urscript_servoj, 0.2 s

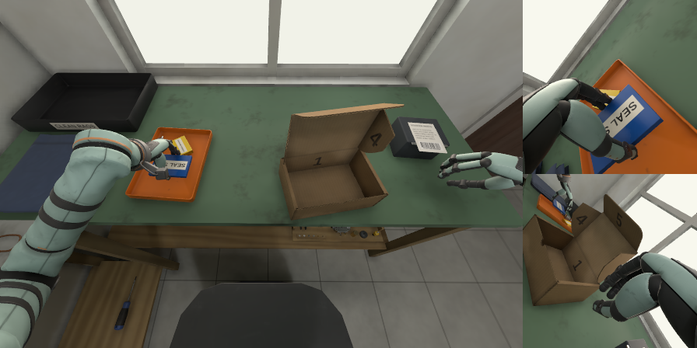R joints -11 59 40 117 138 -81 -24, 389 -388 921, 27 33 -91, 58 70 42, 13, tips 13 27 104, 18 52 106, 3 52 105. L joints 28 44 -9 130 69 -113 73, 484 244 831, 3 0 -100, -100 7 -3, 66, tips 13 -2 105, 18 -82 107, 3 -80 105. Torso joints 164. Base. Head 0 45. Camera 190 -1 1262, 52 0 -85, 0 -100 0
servoj([-0.1913, 1.0329, 0.7011, 2.0404, 2.4026, -1.4108, -0.4146]) # right
rq_move(215) # right
set_thumb([0.013, 0.027, 0.104]) # right
set_index([0.018, 0.052, 0.106]) # right
set_middle([0.003, 0.052, 0.105]) # right
servoj([0.4929, 0.7727, -0.1618, 2.2713, 1.2003, -1.9808, 1.2796]) # left
rq_move(46) # left
set_thumb([0.013, -0.002, 0.105]) # left
set_index([0.018, -0.082, 0.107]) # left
set_middle([0.003, -0.080, 0.105]) # left
set_torso([0.164])
set_base([0.000, 0.000, 0.0000])
set_head([0.0004, 0.7876])

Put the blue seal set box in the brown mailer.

servoj([-0.1918, 1.0335, 0.7026, 2.0408, 2.4036, -1.4110, -0.4139]) # right
set_thumb([0.013, 0.026, 0.104]) # right
servoj([0.4946, 0.7612, -0.1551, 2.2723, 1.2047, -1.9953, 1.2787]) # left
rq_move(92) # left
set_thumb([0.013, -0.011, 0.105]) # left
set_index([0.018, -0.080, 0.107]) # left
set_middle([0.003, -0.074, 0.105]) # left
